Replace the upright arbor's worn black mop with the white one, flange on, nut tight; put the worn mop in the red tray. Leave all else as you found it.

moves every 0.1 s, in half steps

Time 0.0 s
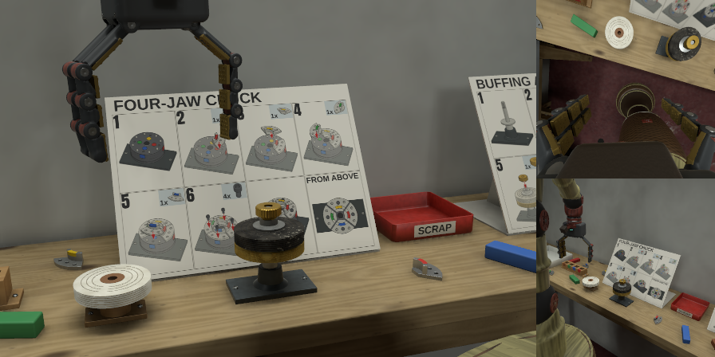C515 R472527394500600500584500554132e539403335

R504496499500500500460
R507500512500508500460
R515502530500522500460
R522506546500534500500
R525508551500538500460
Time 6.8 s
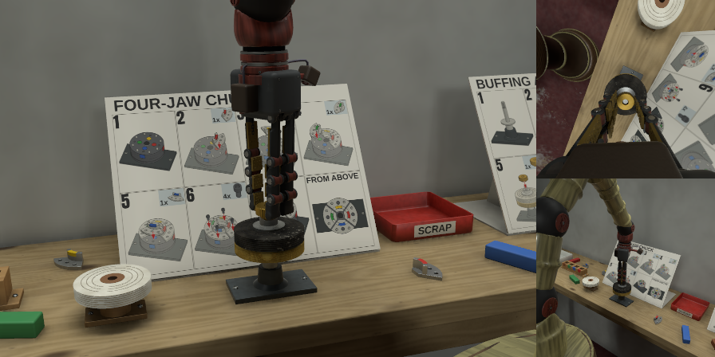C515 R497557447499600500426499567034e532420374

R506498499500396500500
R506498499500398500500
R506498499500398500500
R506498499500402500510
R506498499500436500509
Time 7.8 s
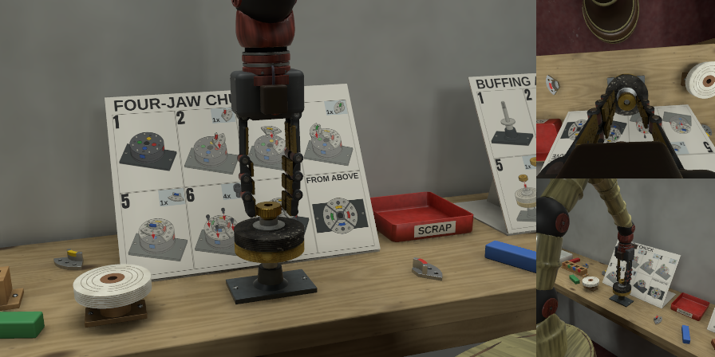C515 R498557447500600500403500476043e532421374

hold
hold
hold
R500496498500542500500
R500496498500586500500
R502496499500602500500
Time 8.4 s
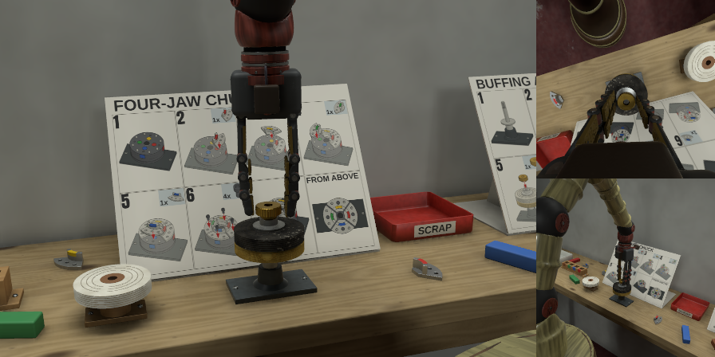C515 R498557447500600500400500508043e531421374

R502498500500604500500
R502498500500604498500
R502496499500602498500
R500496498500602500500
R500496498500604500500
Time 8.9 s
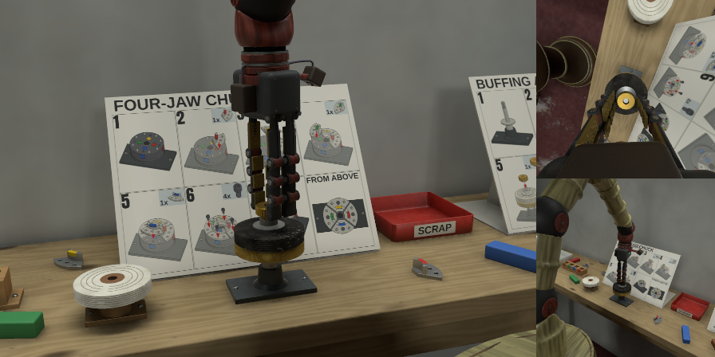C515 R498557447500600500443500582043e532421374

R502498499500604500500
R502498499500602500500
R502498499500602498500
R500496498500602498500
R500496498500602500500
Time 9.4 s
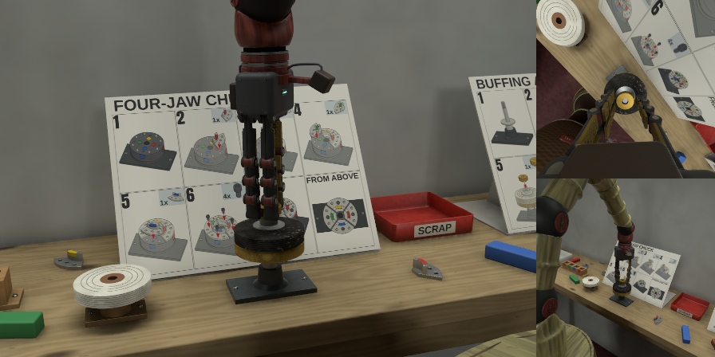C515 R498557447500600500536500593043e531421374

R502496499500604500500
R502498499500604500500
R500498498500602500500
R500496498500602500500
R502496499500602500500
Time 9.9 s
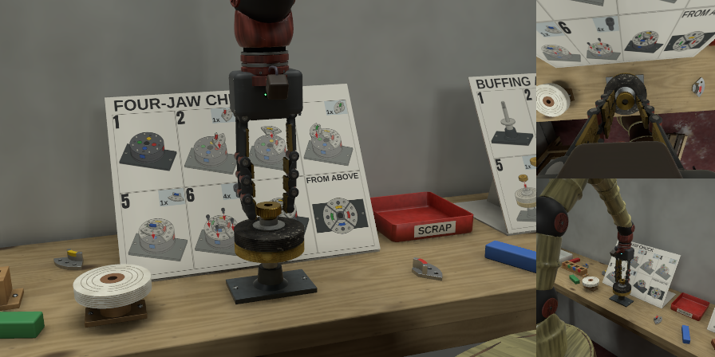C515 R497557447500600500599500513043e531421374

R502496499500602500500
R502498500500604500500
R500496500500604500500
R500498498500602500500
R503496497500602500500
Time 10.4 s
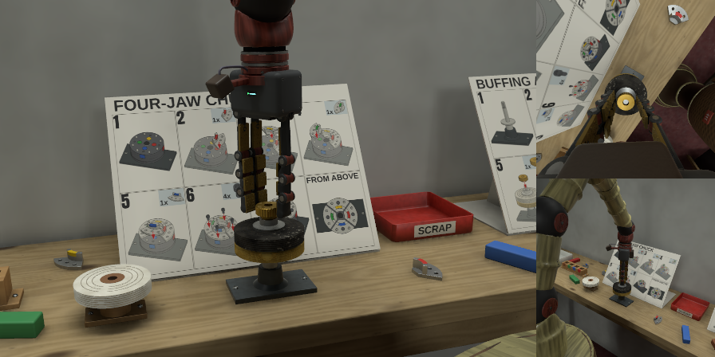C515 R497557447500600500566500425043e532421374

R503496497500602500500
R502496499500602498500
R500498500500604498500
R500498498500604500500
R500498498500602500500
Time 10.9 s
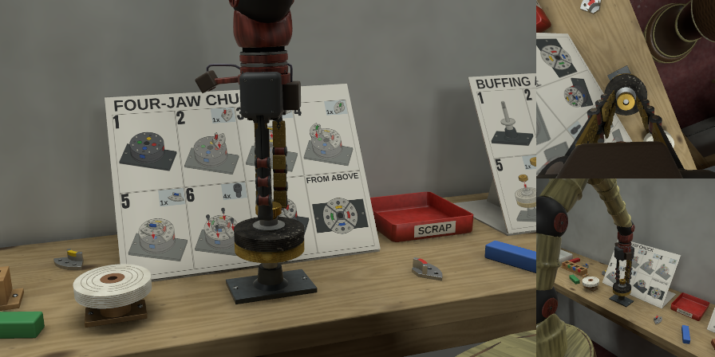C515 R497557447500600500474500403043e531421374

R502496499500602500500
R502496499500596500481
R502496499500564500500
R500498498500526500500
R500498498502506500500
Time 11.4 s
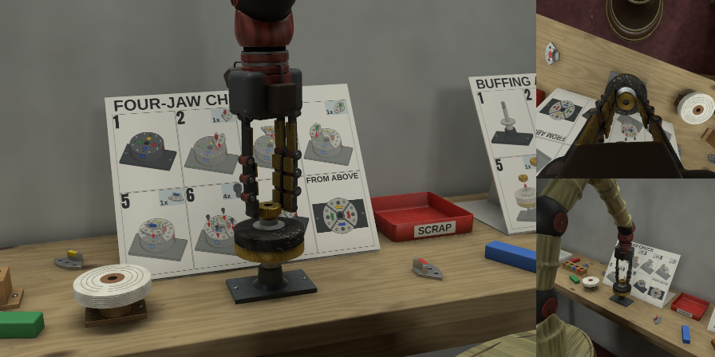C515 R497557447500600499419499441043e532421374

hold
R502496499500500500500
hold
hold
hold
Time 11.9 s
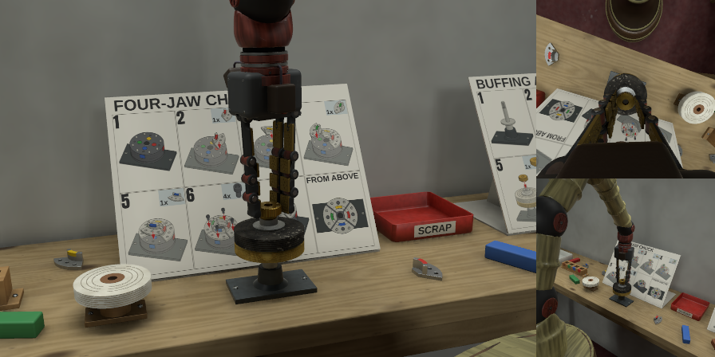C515 R497557447500600500419500441034e532421374

R502496499500454500500
R502496499500406500500
R502496499500390500500
R502496499500390500500
R502496499500390502500
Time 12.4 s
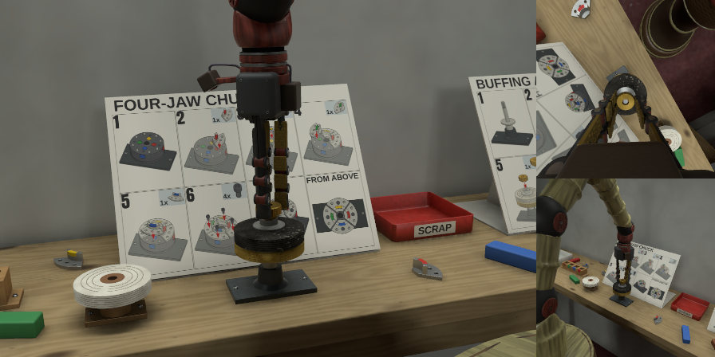C515 R497557447500600500482500402034e531421374

R502496499500390502500
R502496499500390500500
R502496499500390500500
R502496499500390500500
R502496499500390502500
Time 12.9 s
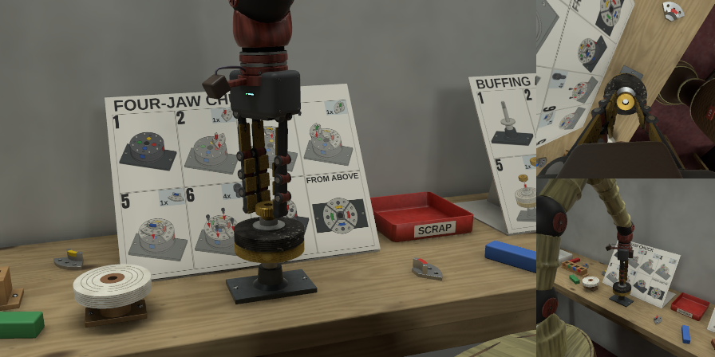C515 R497557447500600500569500427034e532421373

R502496499500390502500
R502496499500390500500
R502496499500390500500
R502496499500390502500
R502496499500390502500
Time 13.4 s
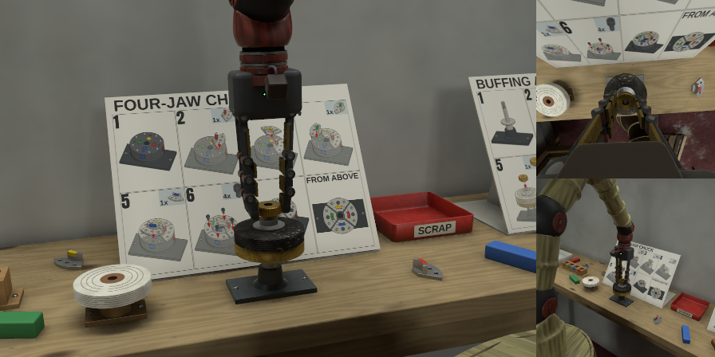C515 R497557447500600500594500533034e532421373

R502496499500390502500
R502496499500390502500
R502496499500390502500
R502496499498390500500
R502496499498388500500
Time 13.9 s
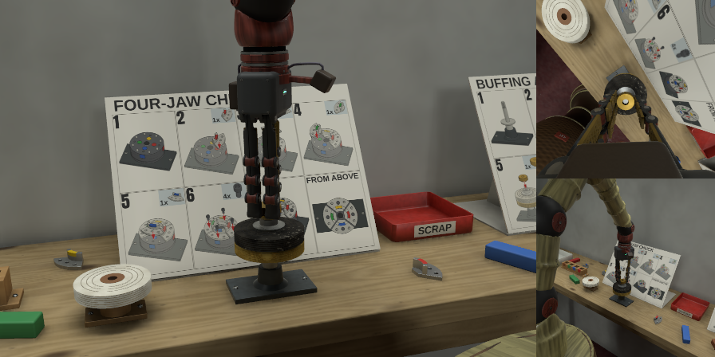C515 R497557447500600501529500596034e532421373

R502496499500388500500
R502496499500390500500
R502496499500390500500
R502496499500390500500
R502496499500390500500
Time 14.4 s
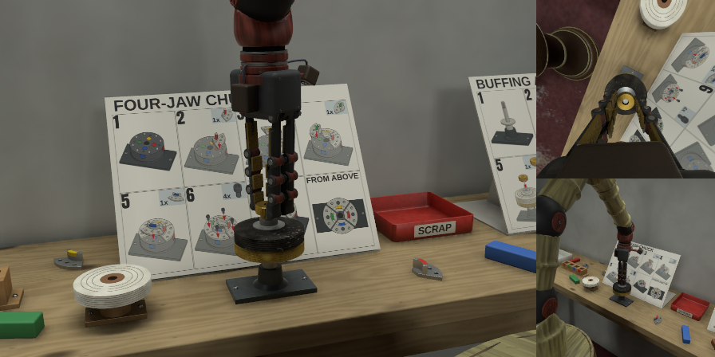C515 R497557447500600500424500565034e532422373

R502496499500390500500
R502496499500390500500
R502496499500396500510
R502496499500432500509
R502496499500472500500
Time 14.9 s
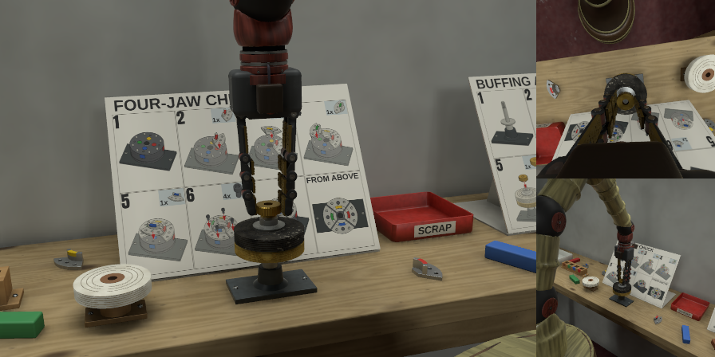C515 R497557447500600500402500480034e532422373

hold
hold
hold
hold
hold
hold
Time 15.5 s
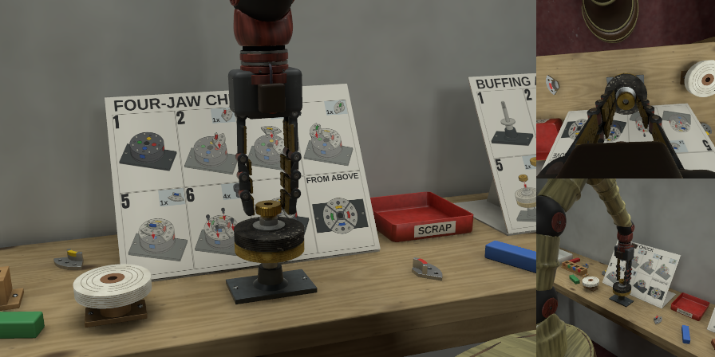C515 R497557447500600500403500477043e532422373

R502496499500546500500
R502496499500592500500
R502498499500608500500
R502498499500610500500
R502496499500610500500
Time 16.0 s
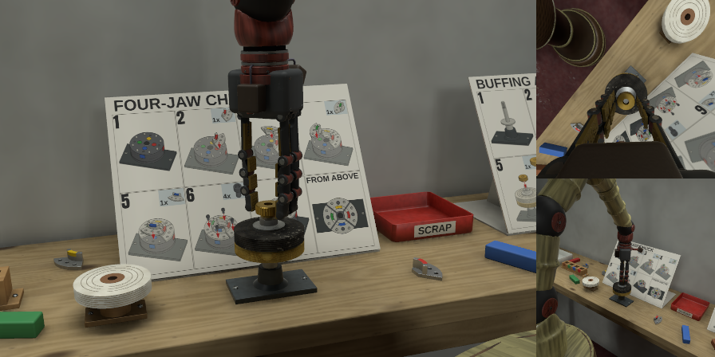C515 R498557447500600500419500559043e532422373

R500496500500610500500
R500496500500610500500
R502498499500610500500
R502498499500610500500
R502496499500610500500
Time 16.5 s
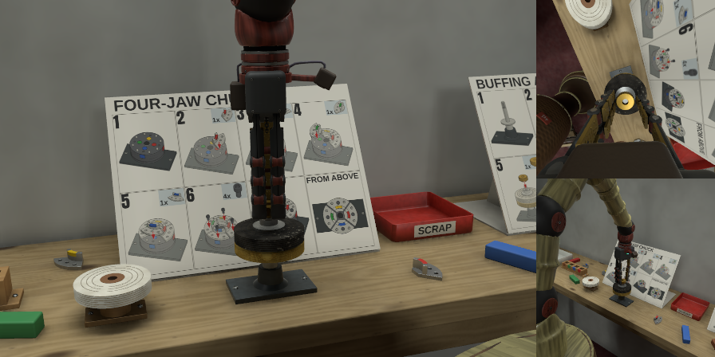C515 R497557447499600500511500599043e532422373

R502496499500610498500
R500496498500610498500
R500498498500610500500
R502498499500610500500
R502496499500610500500
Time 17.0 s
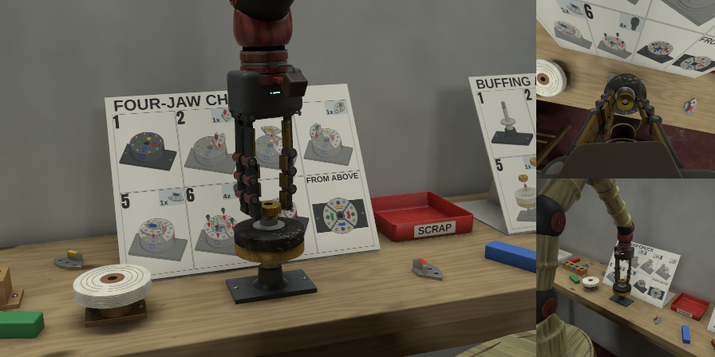C515 R497557447500600500591500540043e532422373

R502496499500610500500
R502496499500610500500
R500498498500610500500
R500498498500610500500
R502498499500610500500
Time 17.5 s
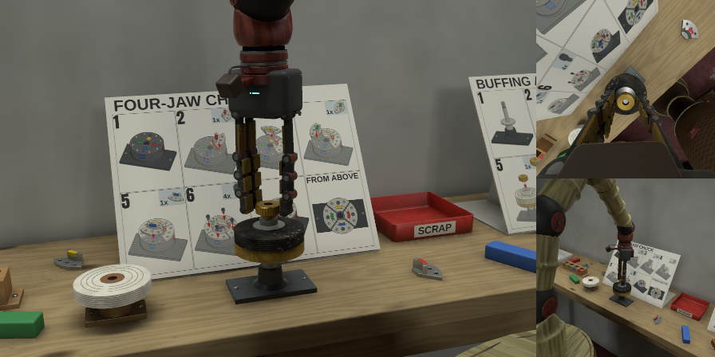C515 R497557447500600500587500450043e532422373

R502496499500610500500
R502496499500610500500
R500496498500610500500
R500496500500610498500
R502496500500608498500
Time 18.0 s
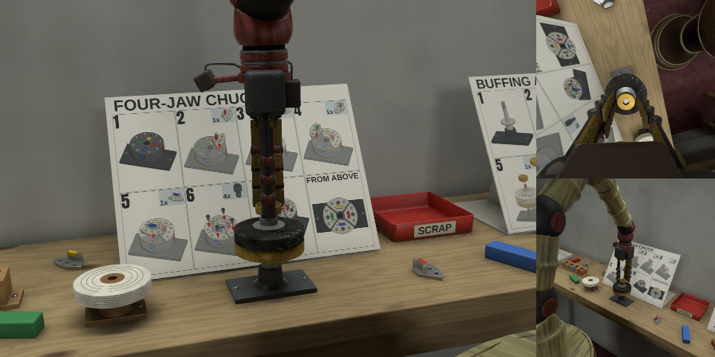C515 R497556448500600500490500401043e532422373

R502498499502608500500
R503498497502610500500
R500496498500604500481
R500496498500568500500
R502498499500528500500
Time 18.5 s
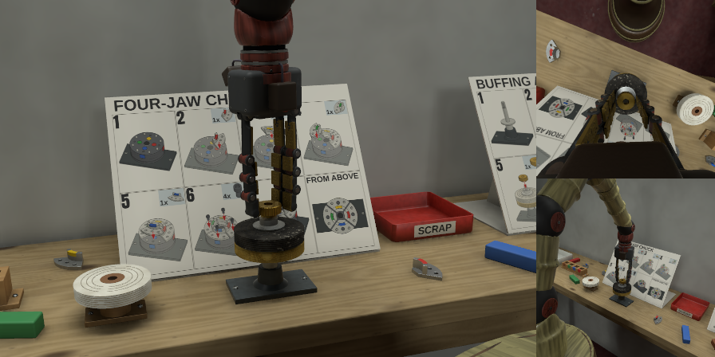C515 R497556447500600500421500439043e532422373

R502498499
hold
hold
hold
hold
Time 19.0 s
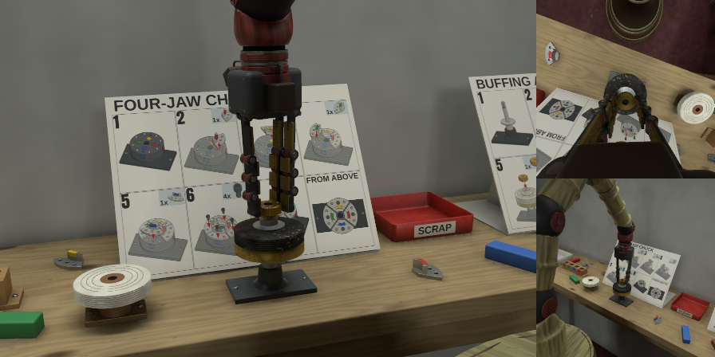C515 R497557447500600500420500441034e532422373

R502496500500454500500
R502496500500408500500
R502496500502390500500
R502496500502388500500
R502496500500390500500
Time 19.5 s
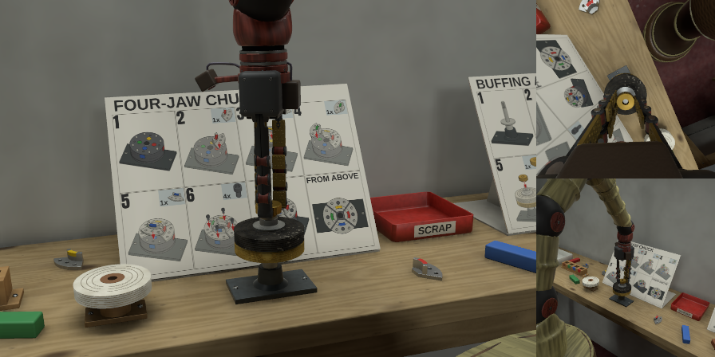C515 R497557447500600500492500400034e532422373

R502496500500390502500
R502496500500388502500
R502496500500388500500
R502496500500388500500
R502496500500390502500
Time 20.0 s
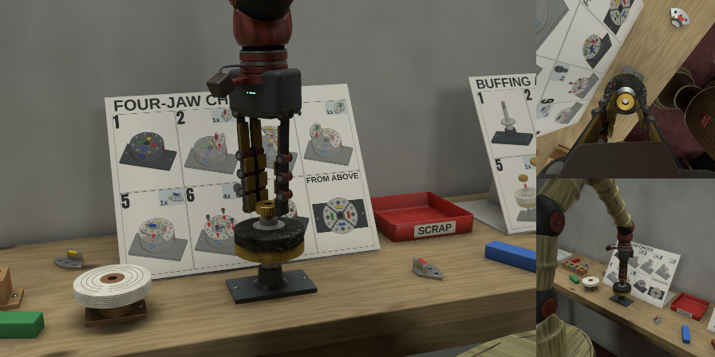C515 R497557447500600500582500443034e532422373

R502496500500390502500
R502496500500388500500
R502496500502388500500
R502496500501390502500
R502496500500390502500
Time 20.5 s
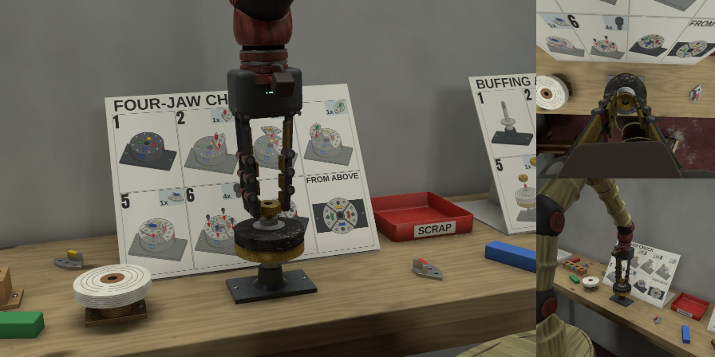C515 R497556447500600500591500542034e532422373

R502496500500388502500
R502496500500388502500
R502496500500388502500
R502496500500390502500
R502496500500390502500
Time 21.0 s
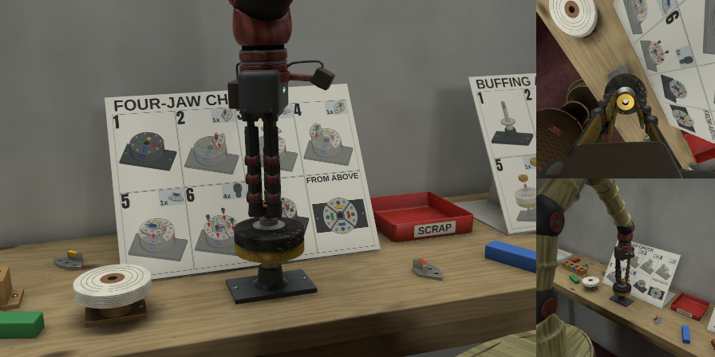C515 R497556447500600500509500600034e532422373

R502496500500388502500
R502496500500388502500
R502496500500390502500
R502496500500390500500
R502496500500388500500
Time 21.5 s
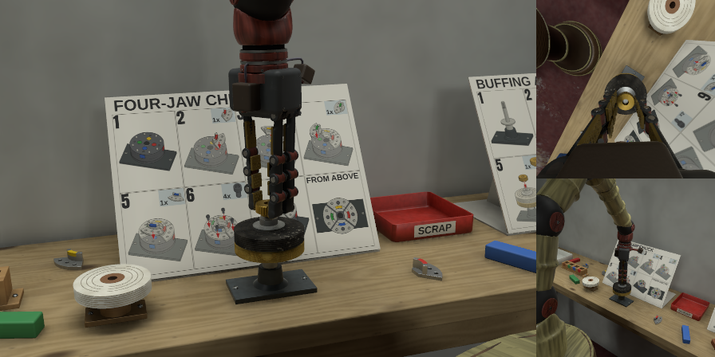C515 R497556447500600500418500558034e532422373

R502496500500388500500
R502496500500390500500
R502496500500396502510
R502496500500432502509
R502496500500472500500
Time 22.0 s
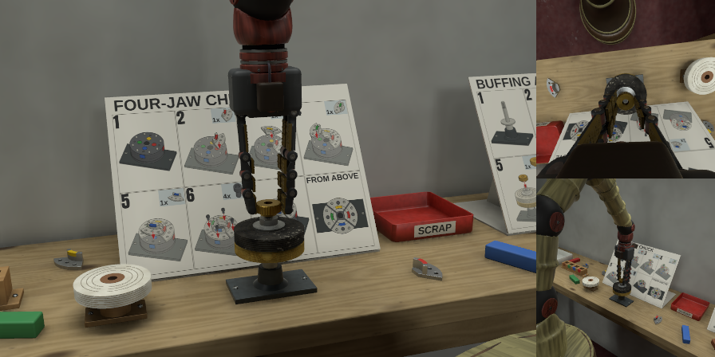C515 R497556447500600499402500481034e532423373

R502496500502492500500
hold
hold
hold
hold
hold
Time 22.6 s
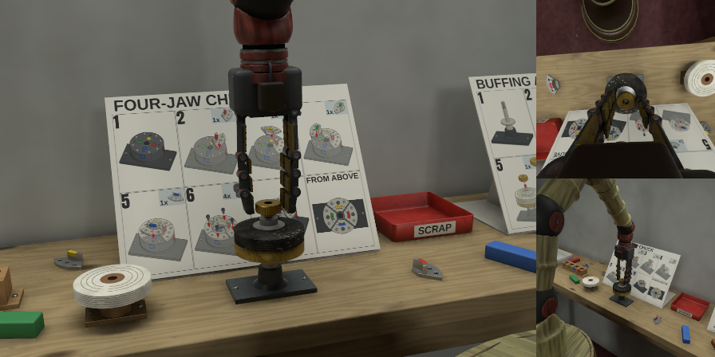C515 R497556447500600500403500477043e532422372

R502496499500546500500
R502496499500592500500
R502498499500610500500
R502498499500610500500
R500496498500610500500
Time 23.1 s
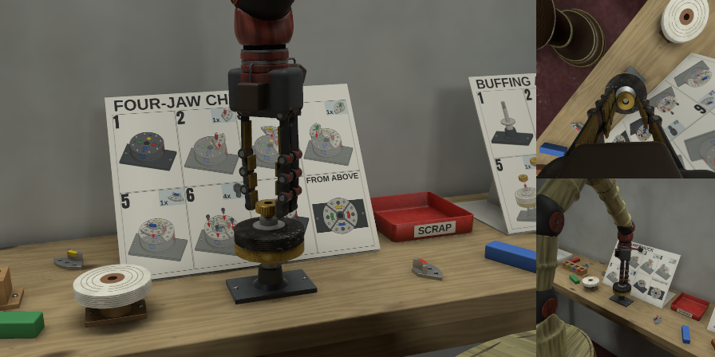C515 R497556447500600500420500559043e532422372

R500496498500610500500
R502496499500610500500
R502498499500610500500
R502498499500610498500
R502496499500610498500
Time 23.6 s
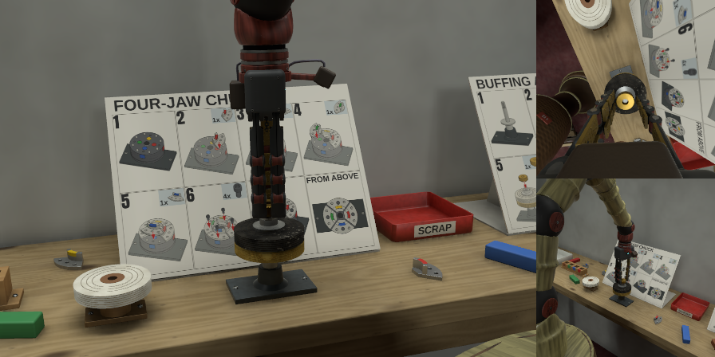C515 R497556447500600500501500600043e532422372

R500496500500610500500
R500496498500610500500
R502498499500610500500
R502496499500610500500
R502496499500610500500
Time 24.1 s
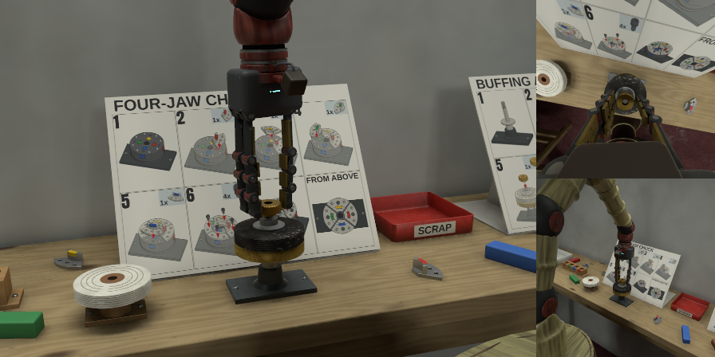C515 R497556447500600500587500549043e532423372

R502496499500610500500
R502498499500610500500
R500498498500610500500
R500498498500610500500
R502496499500610500500
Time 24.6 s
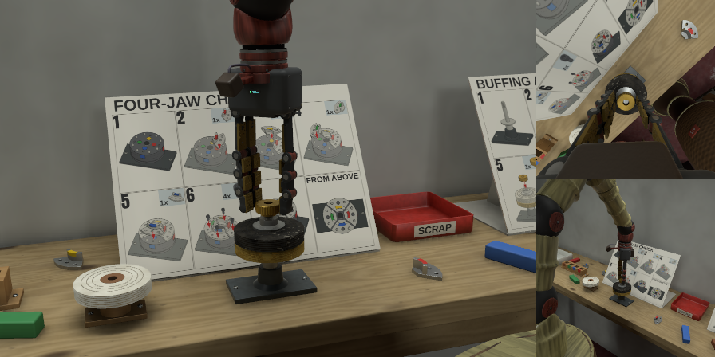C515 R497556447500600500581500441043e532423373

R502496499500610500500
R502496499500610500500
R500498498500610500500
R500498498500610500500
R502496499500610498500
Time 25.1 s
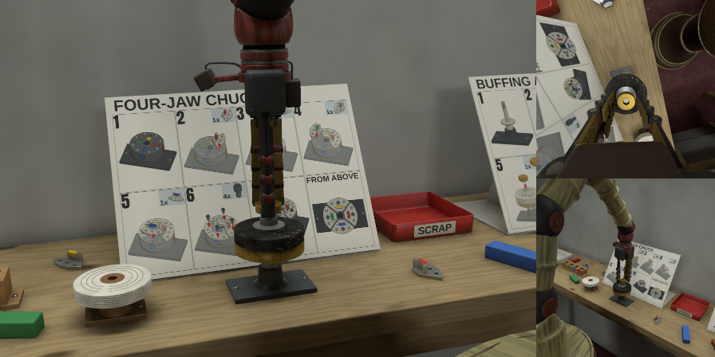C515 R497556448500600500489500401043e532423373

R502496499500610498500
R500496498500608500500
R501498496500602500481
R502498499500568500500
R502498499500528500500
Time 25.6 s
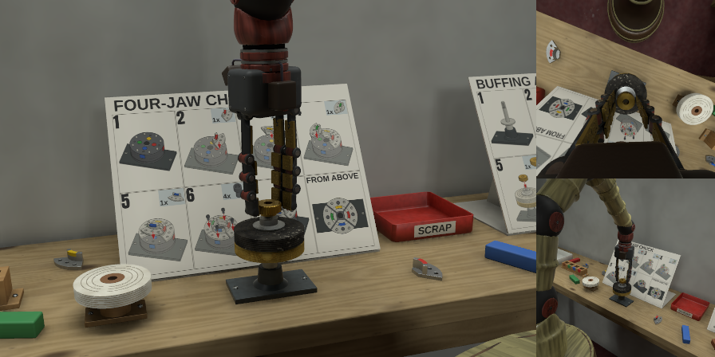C515 R497556447500600500420499440043e532423373

Re490490514
hold
Re491492512
Re493494511
Re491494510
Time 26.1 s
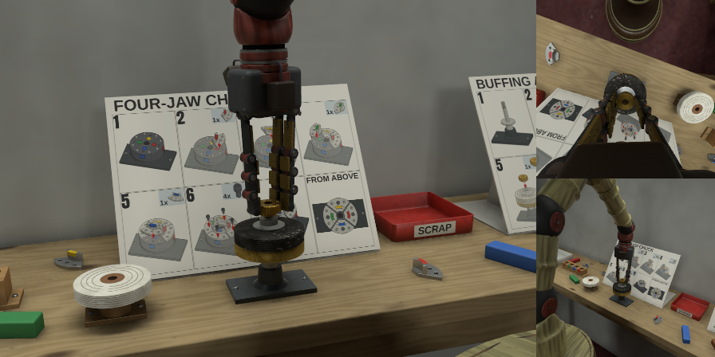C515 R497556447500600499419499441034e532422373

Re491494510
Re491494510
Re491494510
Re491494510
Re491494510
Re491494510
R502496499500492500500
R502496499502454500500
R502496499502414500500
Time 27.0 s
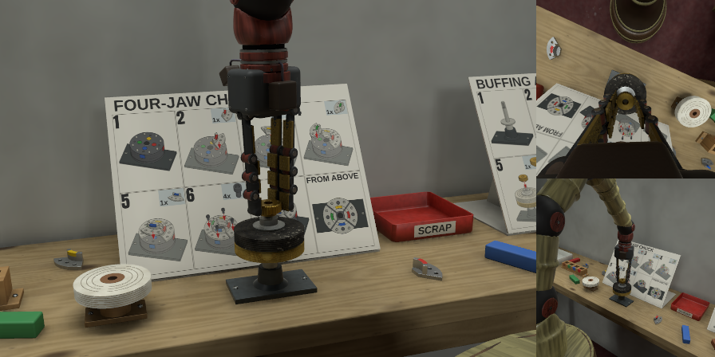C515 R497556447500600499424499436034e532422373

R502496499500394500500
R502496500500390500500
R504496501500390500500
R504496501500390502500
R504496501500390502500
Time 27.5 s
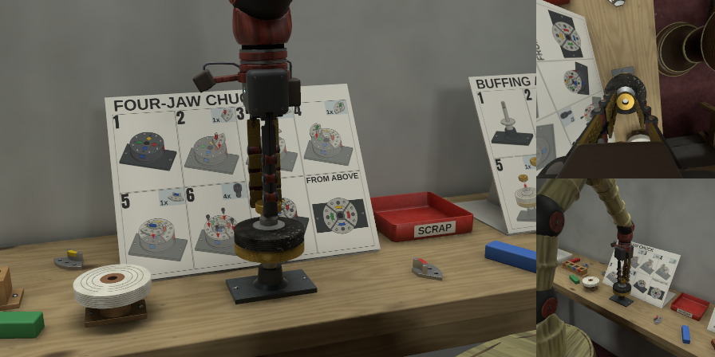C515 R497556447500600500523500403034e532422373

R502496500500390500500
R502496500500390500500
R502496500500390502500
R502496500500390502500
R502496500500390500500
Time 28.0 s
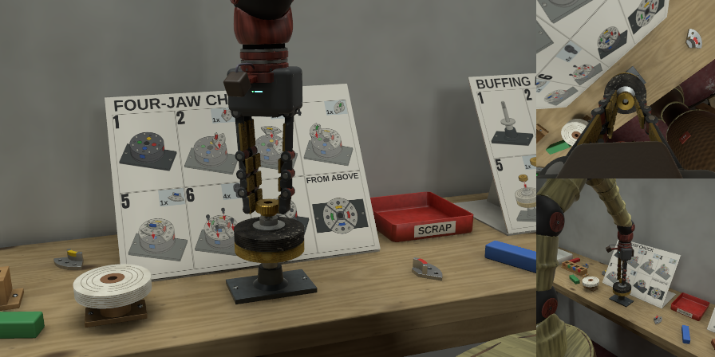C515 R497556447500600500592500461034e532422373

R502496500502390500500
R502496500501390502500
R502496500500390502500
R502496500500390502500
R502496500500390502500
